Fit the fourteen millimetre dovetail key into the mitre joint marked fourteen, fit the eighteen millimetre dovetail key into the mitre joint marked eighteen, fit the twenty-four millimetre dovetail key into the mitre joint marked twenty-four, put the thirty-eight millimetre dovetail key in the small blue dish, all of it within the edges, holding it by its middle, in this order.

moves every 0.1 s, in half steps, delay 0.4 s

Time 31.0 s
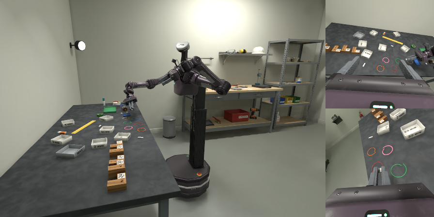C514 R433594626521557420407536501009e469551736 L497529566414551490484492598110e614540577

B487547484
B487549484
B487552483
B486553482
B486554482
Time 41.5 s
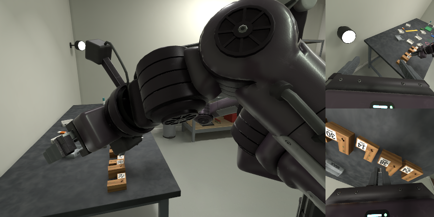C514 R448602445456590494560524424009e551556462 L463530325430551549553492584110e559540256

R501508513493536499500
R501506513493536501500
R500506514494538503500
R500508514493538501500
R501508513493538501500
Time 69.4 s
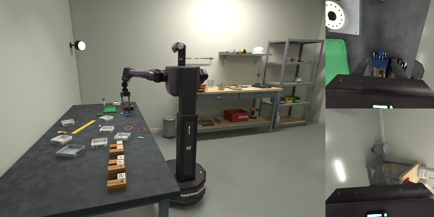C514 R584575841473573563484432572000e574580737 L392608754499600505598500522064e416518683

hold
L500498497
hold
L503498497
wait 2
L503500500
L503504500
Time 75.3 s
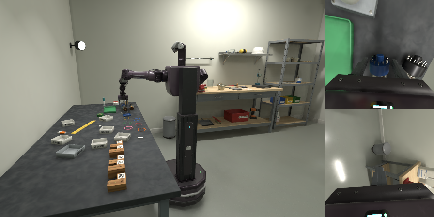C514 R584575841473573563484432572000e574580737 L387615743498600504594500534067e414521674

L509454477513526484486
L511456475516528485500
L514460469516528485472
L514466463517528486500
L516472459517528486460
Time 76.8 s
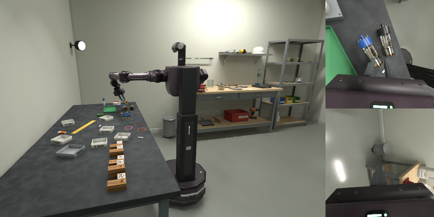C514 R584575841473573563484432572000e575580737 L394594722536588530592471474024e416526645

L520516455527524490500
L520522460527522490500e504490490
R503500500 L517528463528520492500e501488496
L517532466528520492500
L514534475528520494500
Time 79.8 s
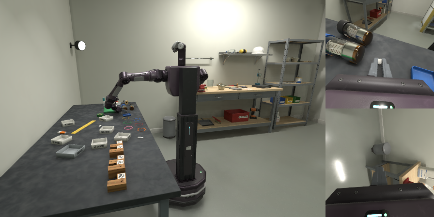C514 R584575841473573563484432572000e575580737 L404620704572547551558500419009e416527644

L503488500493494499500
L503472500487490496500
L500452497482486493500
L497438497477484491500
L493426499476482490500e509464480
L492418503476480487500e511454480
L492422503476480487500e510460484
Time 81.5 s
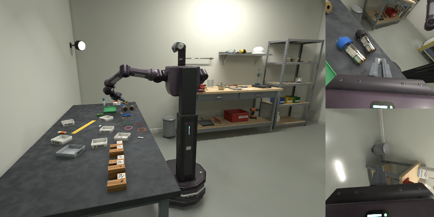C514 R584575841473573563484432572000e575580737 L400591705564556553576462448009e421511634

B489495527
B485494538
B481492548
B478490556
B475489563
B473487570
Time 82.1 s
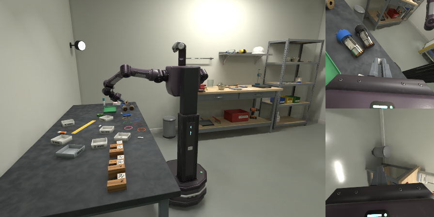C514 R573575840468573561479432570000e571580735 L400591690560556557580462454009e426511620

B472486574
B471486577
B471486577
B471486576
B472486574
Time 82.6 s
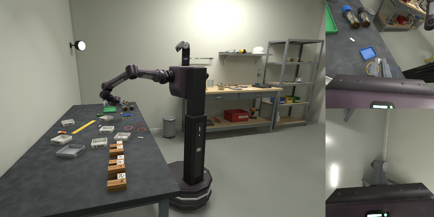C514 R538575829454573551462432563000e563580728 L408591641544556571589462475009e450511580

B474487570
B476489564
B478490557
B481491548
B485493538
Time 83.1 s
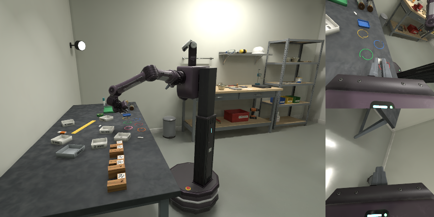C514 R503575807442573536446432549000e555580717 L431591590522556580593462501009e489511544

B490496528
B494498518
hold
hold
hold
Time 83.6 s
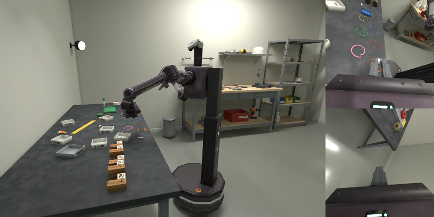C514 R486575790436573526438432539000e553580710 L452591564508556583591463517009e516511528

hold
hold
hold
hold
hold
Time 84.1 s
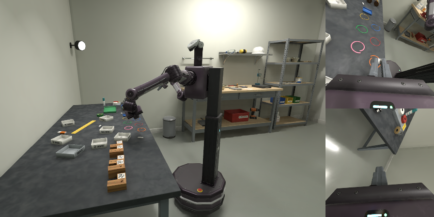C514 R484575789436573525438432539000e552580710 L452591562507556583591462518009e518511527

L501498499497494494500
L501498493496488487500
L500498489494482483500
L499500484493476479500
L497502480492474475500
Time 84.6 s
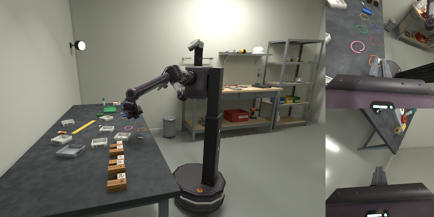C514 R484575789436573525438432539000e552580710 L452591562506556582590461520009e518511527

L497502477493472473500
L496502476494472475500
L496500476493472476500
L496502476493472476500
L496502476494472477500
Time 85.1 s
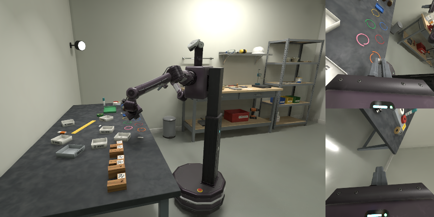C514 R484575789436573525438432539000e552580709 L451592557501561580573445541009e520512526

L494502477496472476500
L496502476496470476500
L496502476496470479500
L496502476496472479500
L496502476497470477500
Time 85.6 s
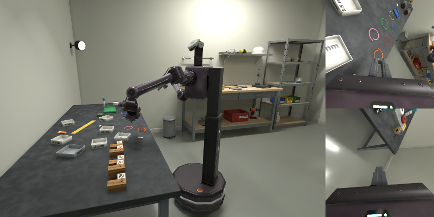C514 R484575789436573525438432539000e552580710 L449593550495565576544434560009e521513525

L494502477497470477500
L494502477497470477500
L496502479499470479500
L497502477499468479500
L496502476499468479500
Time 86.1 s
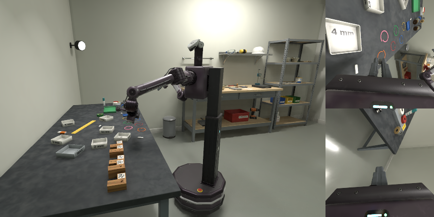C514 R484575789436573525438432539000e552580710 L447594543489569571510430570009e523515525

L496502476500468480500
L496504476500468480500
L494502475499468482500
L496504476500468480500e496516499
L496504476501468482500
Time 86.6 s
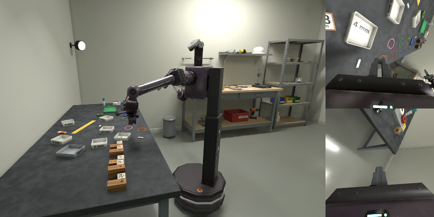C514 R484575789436573525438432539000e552580710 L445595537483573566474432568009e524517524

L494502477503468483500
L496502476501468482500
L494504477503466483500
L496504479503466483500
L497502477503466483500
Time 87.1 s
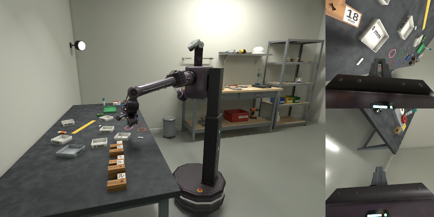C514 R484575789436573525438432539000e552580710 L443596530477576561443439555009e524519524

L496504476504466484500
L496504476504466484500
L496504476504466484500
L494504477506466486500
L496506476504466487500
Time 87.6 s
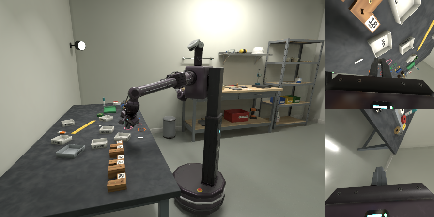C514 R484575789436573525438432539000e552580710 L441598523471578555419449530009e525521523

L496506476504466487500
L496504476506466486500
L496504479507466487500
L496506479507464487500
L496506476509464489500
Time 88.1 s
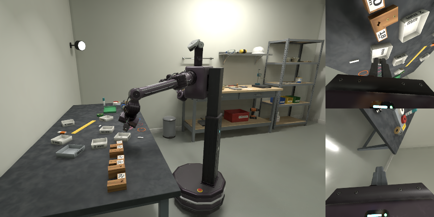C514 R484575789436573525438432539000e552580710 L439600516465580548408461499009e526523523

L496508476509466489500
L496508479507466490500
L496508479507464490500
L496508479510464490500e494518503
L496510479510464490500
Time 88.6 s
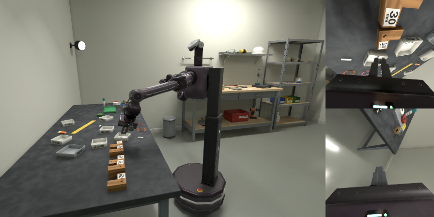C514 R484575789436573525438432539000e552580710 L437602509460582542410473466009e526526523

L497512480509466492500
L497514480510466493500
L497514483510464493500
L499512487510464493500
L501512493511466494500
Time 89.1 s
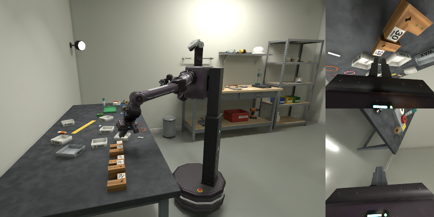C514 R484575789436573525438432539000e552580710 L435606503455582534425486436009e526530523

L501510496510472496500
L501506499506480497500
L503502500503490497500
hold
hold
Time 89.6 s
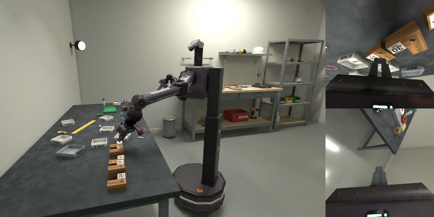C514 R484575789436573525438432539000e552580710 L434610500450582527449498414009e529534523

hold
L506502500
L506508500
L506510500
L504510499
L504508499
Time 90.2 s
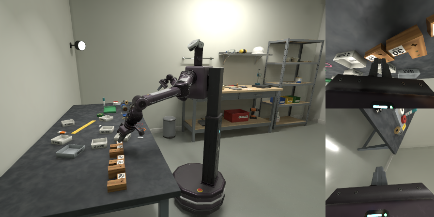C514 R484575789436573525438432539000e552580710 L434611500450582526453499412009e530534523

L504504501
L503502503
hold
L503502500
L503504500
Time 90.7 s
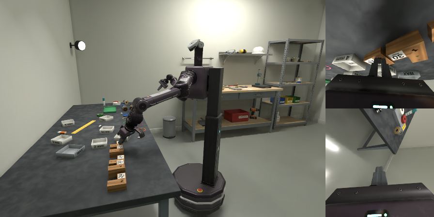C514 R484575789436573525438432539000e552580710 L434614499450583526453499412009e529535523

L504506501
L504504501
hold
hold
L504500501500500500500
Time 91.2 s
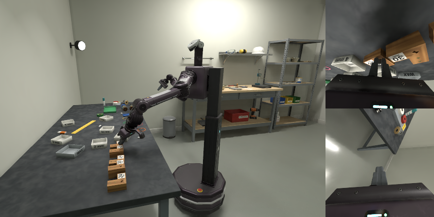C514 R484575789436573525438432539000e552580710 L434615499450582526452499412009e529535523

L504498501500500500510
L504498501500500500507
hold
hold
L503496503
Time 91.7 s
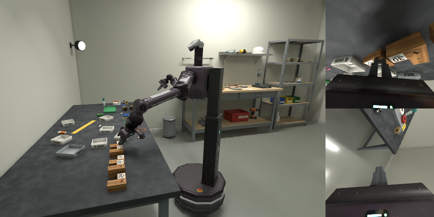C514 R484575789436573525438432539000e552580710 L434615499449582526453499412009e529536523

L501492501
L501486501
L499480504
L493476507
L490484507
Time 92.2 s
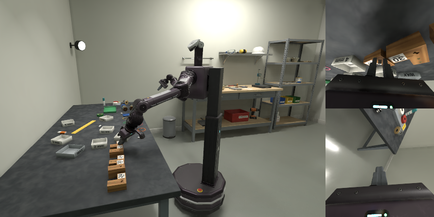C514 R484575789436573525438432539000e552580710 L434615500450582526453499412016e529535523

L491494506501502499500
L496496504
L500496503501500501500
hold
L504498501500500500484
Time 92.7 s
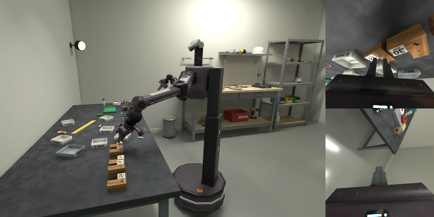C514 R484575789436573525438432539000e552580710 L432611501450582527452500412016e528534524

hold
hold
hold
hold
hold
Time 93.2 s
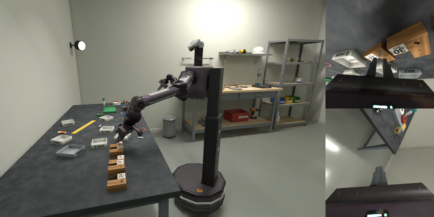C514 R485575789436573525438432539000e552580710 L432611501450582528452500412016e527534524

hold
L504500501
L504504501
L503510500
L503514500
L503516500
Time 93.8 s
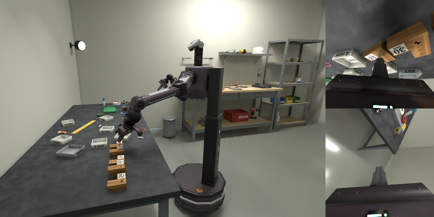C514 R484575789436573525438432539000e552580710 L432612501450582528452500412000e527534524

L501518501
L503518500
L503524500
L503528500
L503528500
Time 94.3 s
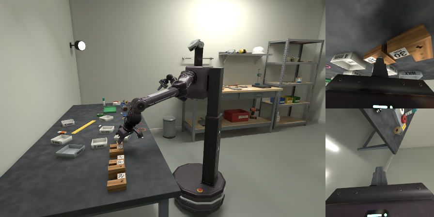C514 R485575789436573525438432539000e552580710 L432614501450582528452500412000e526535524

hold
hold
hold
hold
L503504506496506501500e513510499
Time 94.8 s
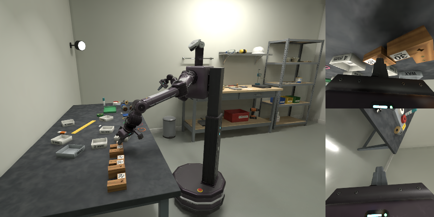C514 R485575789436573524438432539000e552580710 L432615501448581528452499412000e525535524

L501482516493514507500
L496470533490524513500
L496464547486530514524
L495468564483532514500
L491474576484532515500
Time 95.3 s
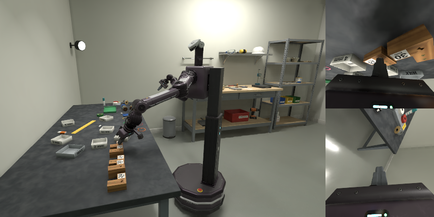C514 R484575789436573525438432539000e553580710 L431615502448581528448496415000e529536524

L486480579484530515500
L486486579484530515500
L484488581484530515500
L487488581484530515500e500504500
L488490582484530515500e494504500
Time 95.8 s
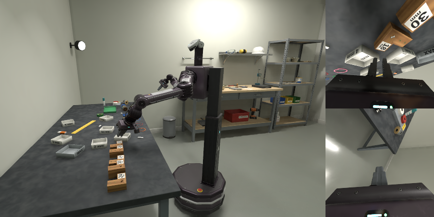C514 R485575789436573525438432539000e552579710 L428608520446578532428476435024e536536522

L485490582484530515500e490500501
L485492582483530517500e487498501
L487494581483530517500e486500503
L487494581483528517500
L485492582483528517500
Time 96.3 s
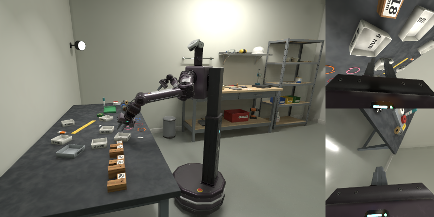C514 R484575789436573525438432539000e552580710 L424605542444575536418457463024e536536522

L487494581483528517500
L487496581484528518500
L487496581483528520500
L487496581482528518500
L485496582482528518500
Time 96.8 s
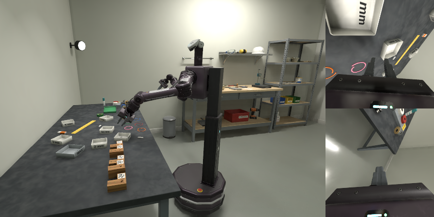C514 R484575789436573525438432539000e552580709 L419604564443572539420440495024e531535523

L487496581483528520500
L487496581483526520500
L487498581483526520500
L487498581483528520500
L487498581480526520500
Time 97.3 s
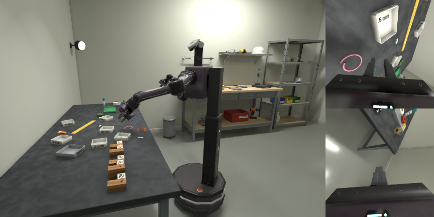C514 R484575789436573525438432539000e552580709 L415604587442569543435429526024e520530525

L487498581480526520500
L488500582483526520500
L487500581482524521500
L487498581482524521500
L486498579482526521500
